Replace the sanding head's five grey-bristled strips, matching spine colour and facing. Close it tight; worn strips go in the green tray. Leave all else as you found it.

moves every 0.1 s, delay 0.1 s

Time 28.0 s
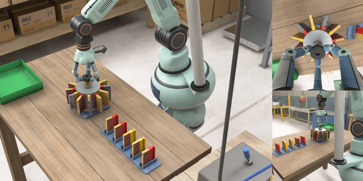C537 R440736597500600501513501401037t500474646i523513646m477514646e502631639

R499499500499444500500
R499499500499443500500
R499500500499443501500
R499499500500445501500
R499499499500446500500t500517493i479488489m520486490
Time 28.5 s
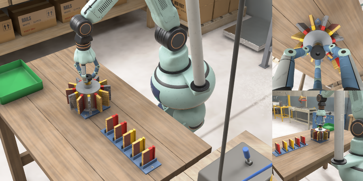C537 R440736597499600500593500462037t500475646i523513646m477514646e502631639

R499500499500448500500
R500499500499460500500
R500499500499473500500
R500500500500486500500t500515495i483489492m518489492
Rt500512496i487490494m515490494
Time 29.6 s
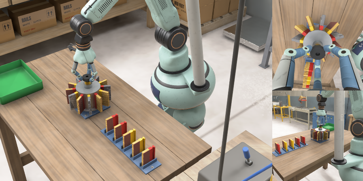C537 R440736597500600500594501534038t500474647i523514647m475514647e502631639

R500500500500503500500t500495500i504503500m496502500
R500500500500511500500t500492500i507504500m494503500
R500500500500521500500i505502500m496502500
R500500500500535500500t500497500i503501500m498501500
R500500500501547500500
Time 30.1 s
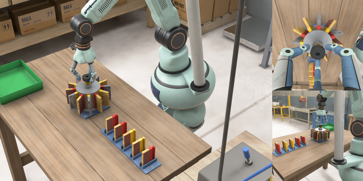C537 R440736597499600500599501511053t500465647i530517647m469517647e502631639

R500500500501553500500
R500500500500555500500
R500500500500555500500
R500500500500557499500
R500500499500557499500
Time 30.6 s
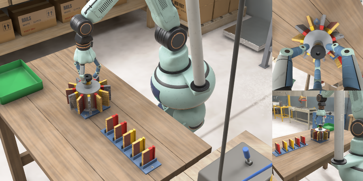C537 R440736597499600500562500421053t500466647i530517647m469517647e502631639

R499500500501556500500
R500500500501556500500
R500500500500556500500
R500500500500556500500
R500500500500557500500
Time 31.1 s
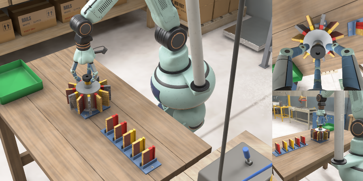C537 R440736597500600500463500407053t500466647i530517647m469517647e502631639

R500500500501557500500
R500500500501556500500
R500500500500555500500
R500500500500556500500
R500500500500556500500
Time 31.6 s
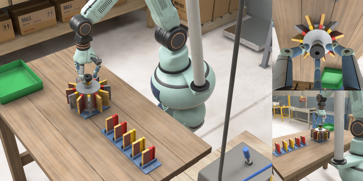C537 R440736597500600500401500487053t500466647i530517647m469517647e502631639

R500500500500556500500
R500500500500556500500
R500500500501556500500
R500500500501556500500
R500500500500557500500
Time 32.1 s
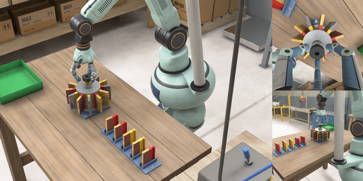C537 R440736597500600500440500580053t500466647i530517647m469517647e502631639

R500500500500556500500
R500500500501556500500
R500500500501554500500
R500500500500551500500
R500500500500539500500
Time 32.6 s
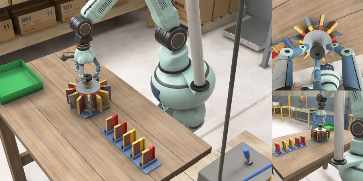C537 R440736597500600500538500593053t500466647i530517647m469517647e502631639

R500500500501526500500
R500500500501514500500
hold
hold
R500500500500499500500t500507500i495497500m506497500
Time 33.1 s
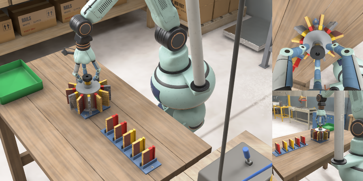C537 R440736597500600500567500574053t500466647i530517647m469517647e502631639

R500500500500498500500t500503499i498499499m503498499
R500500500500498500500t500508498i491495497m510494497
R500500500500496500500t500506500i496497500m505497500
R500500500500489500500t500504501i497498501m500500501
R500500500499479500500t500499500i501500501m502499500
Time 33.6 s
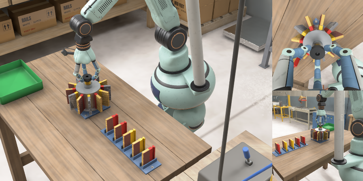C537 R440736597500600500562500578040t500473647i524514646m474514647e502631639

R500500500499465500500t500506497i492495497m511495496
R500500500500453500500t500512494i485491492m519491491
R500500500500446500500i486492494m517492493
R500500500499444500500t500512495i485492493m518492492
R499499501499444500500t500513495i483491492m519490491
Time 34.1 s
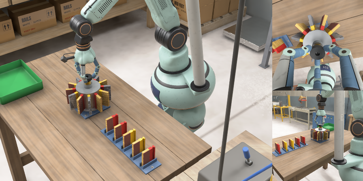C537 R440736597500600500489500599038t500473646i523513646m475513646e502631639

R499499501500444500500t500514494i482490491m520490490
R499499501500443500500
R500499501499443500500t500515494i483491492m520491491
R499499501499444500500
R499499501500444500500
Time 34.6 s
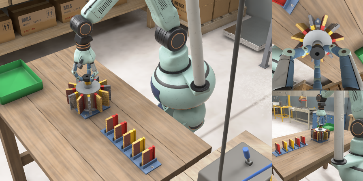C537 R440736597500600500413500549037t500473646i523512645m476513646e502631639

R499499501500444500500
R499499501499443500500
R499499501499445500500
R499499501500445500500
R499499501500443500500i481492491m518490492
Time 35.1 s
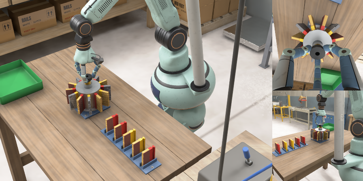C537 R440736597500600500420500440037t500473646i524512646m477513646e502631639

R499498500499443500500
R498498500499443500500
R498498500499444501500
R498498500499443501500
R499498500500444500500
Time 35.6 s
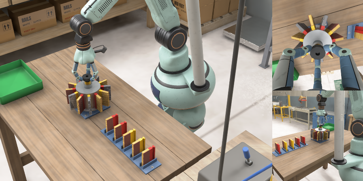C537 R440736597500600500512500401037t500474646i524513646m477514646e502631639

R499497500500443500500
R499497500499444500500
R499497500499444501500
R499497500500444501500
R499497500500445500500t500513495i480490491m519488491
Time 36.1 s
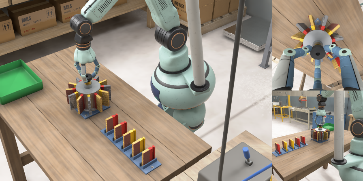C537 R440736597500600500593500462037t500474646i523514646m476514646e502631639

R499497500500449500500
R499497500499460500500
R500497500499473500500
R500497500500487500500
hold
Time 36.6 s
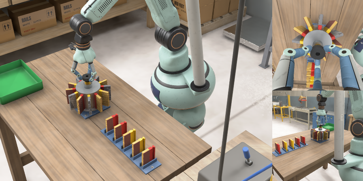C537 R440735597500600500594500533037t500474646i522514646m475513647e502631639

hold
R500500500500500500500
hold
Ri482489490m520490490
hold
Rt500511496i484490492m518491492
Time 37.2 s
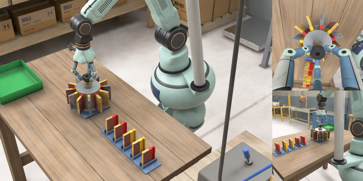C537 R440736597500600500594500535037t500474646i523514646m476514646e502631639

R500498500t500505498i493496497m507496497
R500497500500501500500t500499500i500501500m499500500
R500497500500502500500t500497500i502502500m497501500
R500497500500503500500t500496500i503503500m496502500
R500499500500509500500t500494500i505503500m495503500
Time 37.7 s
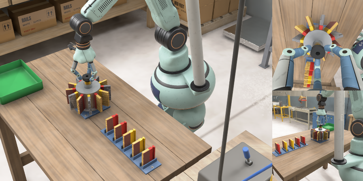C537 R440735597500600500595500532043t500471646i525516646m473515647e503631639

R500501500500518500500m497502500
R500501500501532500500i503501501
R500500500501545500500
R500500500500553500500t500499501
R500500500500555500500
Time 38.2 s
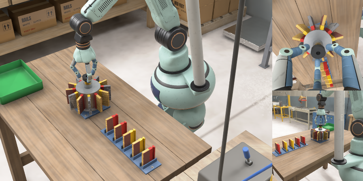C537 R440735597500600500595500467052t500466646i529518647m470517647e503631639

R500500500501556500500
R500501500501556500500
R500501500500556500500
R500500500500557500500
R500500500500556500500
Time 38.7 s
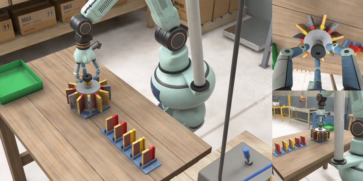C537 R440735597500600500519500402053t500466647i529518647m470517647e503631639

R500500500500557500500
R500500500500556500500
R500500500500556500500
R500500500500555499500
R500500500500556499500
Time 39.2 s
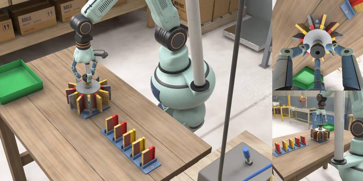C537 R440735597500600500424500435053t500466647i529518647m470517647e503631639

R500501500501557500500
R500501500501557500500
R500500500500556500500
R500500500500556500500
R500500500501557500500
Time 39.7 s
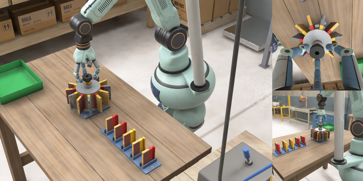C537 R440735597500600500406500534053t500466647i529518647m470517647e502631639

R500500500501557500500
R500500500500555500500
R500500500500556500500
R500500500501557500500
R500500500501557500500
